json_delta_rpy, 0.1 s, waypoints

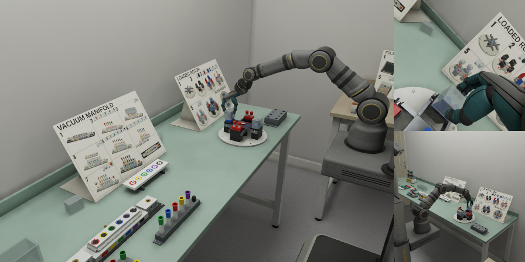R 659 4 914, -6 4 -100, 100 0 -6, 30, tips 13 17 104, 20 59 105, 5 60 105. Base. Camera 2 1340 1523, 48 -76 -43, -85 -53 -1

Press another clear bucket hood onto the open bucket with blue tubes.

{"arm": {"position": {"x": -3.2, "y": 2.1, "z": -1.7}, "rotation": {"roll": -2.0, "pitch": -3.2, "yaw": 0.1}, "grip": 0.19, "thumb": {"thumb_x": 1.1, "thumb_y": 8.8, "thumb_z": -1.4}, "index": {"index_x": -0.9, "index_y": -3.8, "index_z": -0.7}, "middle": {"middle_x": 0.0, "middle_y": -3.7, "middle_z": -1.1}}, "base": {"forward": 0.0, "left": -0.2, "turn_left": 0.0}}
